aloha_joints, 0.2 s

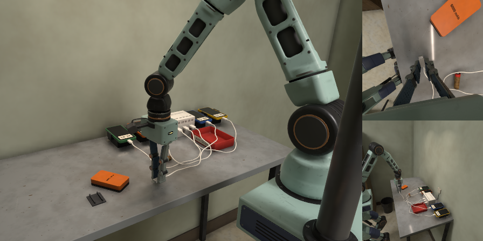R joints -3 27 22 122 -18 33 -58, 409 149 840, 1 0 -100, 100 8 1, 15. Torso joints 312. Base. Camera -223 608 1316, 71 -61 -36, -64 -77 3
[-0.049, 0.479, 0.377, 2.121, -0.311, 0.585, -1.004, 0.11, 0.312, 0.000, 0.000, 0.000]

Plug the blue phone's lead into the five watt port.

[-0.029, 0.419, 0.370, 2.096, -0.243, 0.657, -0.937, 0.00, 0.312, 0.000, 0.000, 0.000]
